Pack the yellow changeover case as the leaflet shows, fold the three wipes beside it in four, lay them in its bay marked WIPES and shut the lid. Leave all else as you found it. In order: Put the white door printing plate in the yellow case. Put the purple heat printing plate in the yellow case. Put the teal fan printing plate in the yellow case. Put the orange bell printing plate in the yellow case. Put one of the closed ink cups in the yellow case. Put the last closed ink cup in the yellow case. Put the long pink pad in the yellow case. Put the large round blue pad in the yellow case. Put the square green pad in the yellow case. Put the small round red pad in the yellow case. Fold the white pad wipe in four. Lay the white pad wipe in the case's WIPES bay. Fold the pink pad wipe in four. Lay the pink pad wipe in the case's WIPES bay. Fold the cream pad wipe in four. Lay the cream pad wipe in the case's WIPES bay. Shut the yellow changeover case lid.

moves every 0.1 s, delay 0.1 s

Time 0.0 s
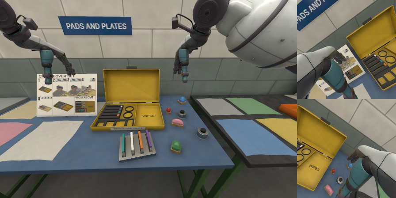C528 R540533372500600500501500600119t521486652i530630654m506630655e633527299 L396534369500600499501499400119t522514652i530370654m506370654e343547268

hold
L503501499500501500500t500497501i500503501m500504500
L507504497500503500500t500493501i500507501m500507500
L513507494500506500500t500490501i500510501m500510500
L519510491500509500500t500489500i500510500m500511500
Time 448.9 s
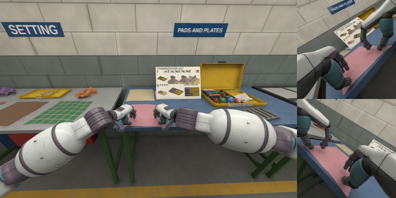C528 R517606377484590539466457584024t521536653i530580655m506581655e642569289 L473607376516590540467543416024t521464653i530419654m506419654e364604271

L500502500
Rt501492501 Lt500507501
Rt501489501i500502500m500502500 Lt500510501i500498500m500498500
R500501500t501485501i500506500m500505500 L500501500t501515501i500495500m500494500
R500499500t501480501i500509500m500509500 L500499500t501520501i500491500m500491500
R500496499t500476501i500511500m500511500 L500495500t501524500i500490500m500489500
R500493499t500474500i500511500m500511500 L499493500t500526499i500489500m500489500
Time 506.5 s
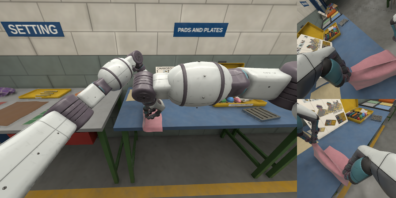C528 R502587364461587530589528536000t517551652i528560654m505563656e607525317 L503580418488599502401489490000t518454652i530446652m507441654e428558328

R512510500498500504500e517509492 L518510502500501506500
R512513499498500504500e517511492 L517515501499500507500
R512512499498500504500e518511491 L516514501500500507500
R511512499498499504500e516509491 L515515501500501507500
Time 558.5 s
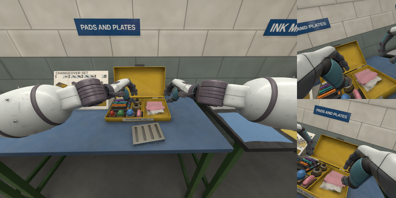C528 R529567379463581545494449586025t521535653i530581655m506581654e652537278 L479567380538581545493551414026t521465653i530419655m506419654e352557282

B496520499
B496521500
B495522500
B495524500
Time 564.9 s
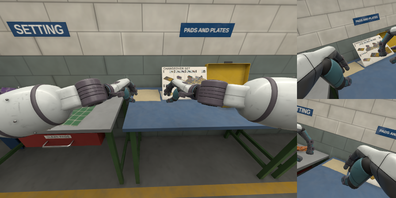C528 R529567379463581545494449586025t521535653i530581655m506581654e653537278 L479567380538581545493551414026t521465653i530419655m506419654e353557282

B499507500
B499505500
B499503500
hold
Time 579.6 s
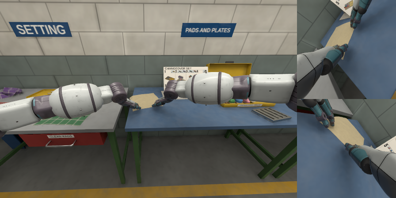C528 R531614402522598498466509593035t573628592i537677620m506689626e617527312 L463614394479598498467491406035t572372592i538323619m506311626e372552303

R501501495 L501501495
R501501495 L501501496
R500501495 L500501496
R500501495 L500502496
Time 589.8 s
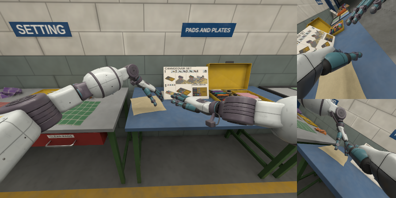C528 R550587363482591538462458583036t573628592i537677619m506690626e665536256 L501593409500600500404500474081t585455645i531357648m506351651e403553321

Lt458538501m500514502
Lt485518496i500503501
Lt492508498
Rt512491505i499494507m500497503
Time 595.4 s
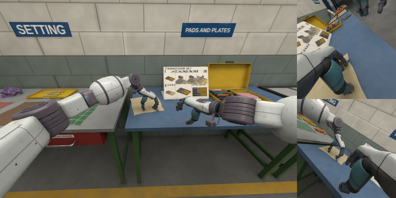C528 R550587363482591538462458583068t521514653i529602655m506602654e665536257 L502608412500600500403500477062t521486653i530399655m506409655e407560322

Lm500505500
Lt500494500i500505500m500505500
Li500505500m500506500
Lt500494500i500505500m500506500
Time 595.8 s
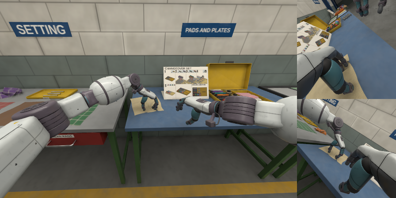C528 R550587363482591538462458583068t521514653i529602655m506602654e665536257 L503608412500600500403500477056t521484653i530402655m506413655e407560322

Lt500494500i500505500m500506500
Lt500494500i500506500m500507499
Lt500494500i500506500m500507499
Lt500494500i500506500m500507499
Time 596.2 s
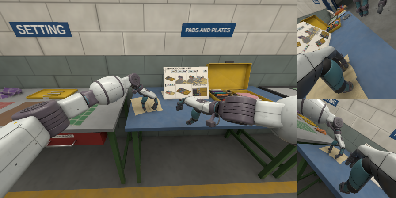C528 R550587363482591538462458583068t521514653i529602655m506602654e665536257 L503608412500600500403500477047t521480654i529407655m506419655e407560322

Lt500493500i500507500m500505500
Lt500493499i500508499m500505500
Lt500492499i500508499m500505500
Lt500493500i500509499m500505500
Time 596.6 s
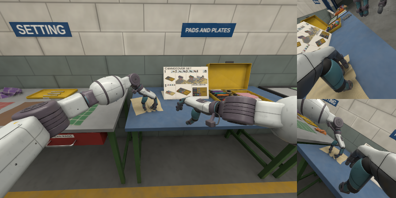C528 R550587363482591538462458583068t521514653i529602655m506602654e665536257 L503608412501600500403500477038t521475653i529410655m506426655e407560322

Lt500494500m500505500
Lt500494500i500506500m500505500
Lt500493500i500505500m500506500
Lt500493500i500505500m500506500
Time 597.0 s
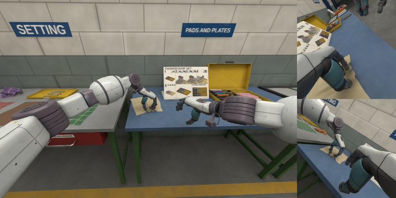C528 R550586363483591538462458583068t521514653i529602655m506602654e665536257 L502608412500600500403500477027t521472654i529418655m506431655e408560322

Lt500491499i500506499m500506499
Lt500489499i500506500m500506499
Lt500489499i500505500
Lt500489499i500504500
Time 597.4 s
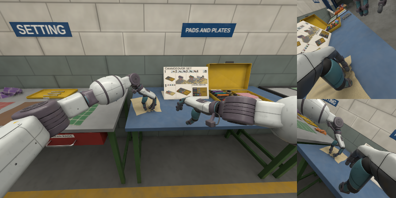C528 R550586363483591538462458583068t521514653i529602655m506602654e665536257 L502608412499600500403499477019t521470654i529425655m505438655e408560322

R501501501 Lt500488499i500505500
Lt500488499i500505500
Lt500487499i500505500
Lt500486498i500506500
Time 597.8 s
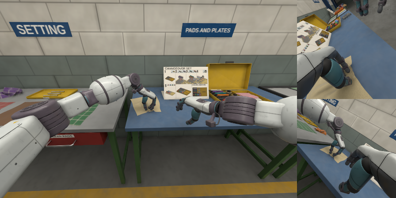C528 R550586363483591538462458583068t521514653i529602655m506602654e665536257 L502608412499600500403499477010t521466655i529431655m506439654e408560322

Lt500485498i501505500
Lt500486498i501506500
Lt500487498i500506499
Lt501486496i499505498m500502499
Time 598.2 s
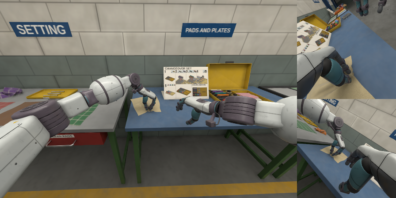C528 R550586363483591538462458583068t521514653i529602655m506602654e665536257 L502608412499600500403499477001t521460655i530437655m506439654e408560322

Lt502476493i499511496m501505498
Lt503467488i499516493m501508496
Lt504467487i499518492m501508496
hold
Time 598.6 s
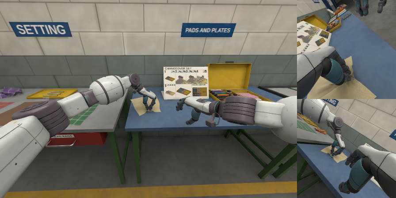C528 R550587363483591538462458583068t521514653i529602655m506602654e665536257 L502608412499600500403499477000t521455654i530438655m506443653e408560322

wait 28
L501504499
L501502499
L501500499
L501498497
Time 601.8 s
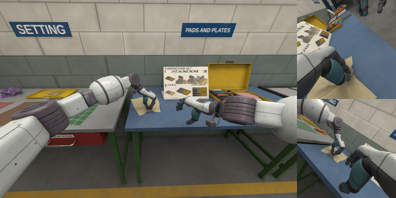C528 R550587363483591538462458583068t521514653i529602655m506602654e665536256 L502608412500600500403500477000t521454654i530438655m506443653e407560322

L500496494500501500500t504470488e494496498
L500497490501502500500e491496497
L499498487500503500500
L500500484500504500500
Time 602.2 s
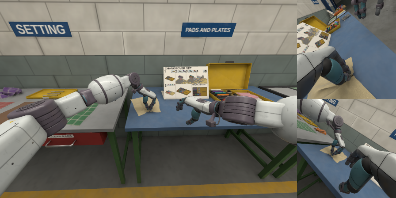C528 R550587363482591538462458583068t521514653i529602655m506602654e665536256 L502607409500600501402500479000t521453654i530438655m506443653e404559321

L500500483500504499500
L500500483500504500500
L500500482499504500500
L501500481499504500500
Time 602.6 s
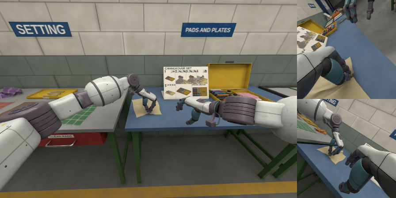C528 R550587363482591538462458583068t521514653i529602655m506602654e665536256 L502607402500600501401500485000t521453654i530438655m506443653e400560319

L499501482499504500500e490500495
L499500482500504500500e490498496
L500500482500504500500
L500501482499504500500
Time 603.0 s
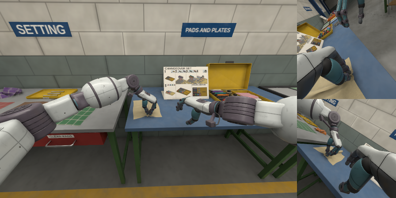C528 R550587363482591538462458583068t521514653i529602655m506602654e665536256 L502607395500600501401500490000t521453654i530438655m506443653e396560317

L500500483499504500500
L500500482499505500500
L500500482499505500500
L500500482500504500500
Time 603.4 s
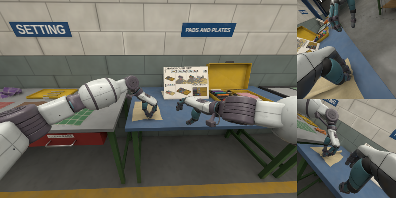C528 R550587363482591538462458583068t521514653i529602655m506602654e665536256 L502607386500600500400500497000t521453654i530438655m506443653e392561315

L500500482500504500500e492499496
L500500484499504500500e493499496
L500500486499503500500e495500497
L500501489500502500500e495500497
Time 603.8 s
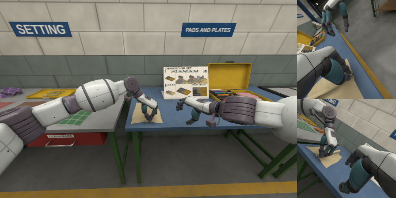C528 R550587363482591538462458583068t521514653i529602655m506602654e665536256 L502606380500600500400500502000t521453654i530438655m506443653e390561314

L500500494500502500500
L500500497
hold
hold
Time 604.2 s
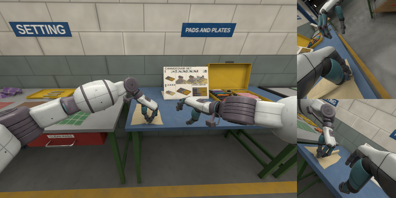C528 R550587363482591538462458583068t521514653i529602655m506602654e665536256 L502607376500600500400500505000t521453654i530438655m506443653e389561313

hold
L500500499
L500500497
L500500494
L501500491
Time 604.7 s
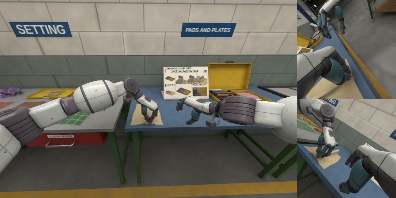C528 R550587363482591538462458583068t521514653i529602655m506602654e665536256 L502607375500600500400500505000t521453654i530438655m506443653e388562312

L501500489
L501500488
L501500488
L501500487
